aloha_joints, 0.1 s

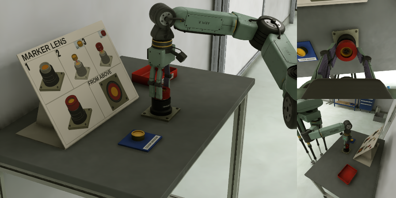R joints 54 106 -75 102 -71 101 -129, 700 0 87, 0 0 -100, 2 -100 0, 56. Torso joints 607. Camera -95 1256 727, 51 -76 -41, -83 -56 0
[0.935, 1.848, -1.304, 1.776, -1.243, 1.764, -2.255, 0.47, 0.607]

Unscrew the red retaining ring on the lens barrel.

[0.947, 1.900, -1.344, 1.773, -1.202, 1.717, -1.881, 0.59, 0.609]
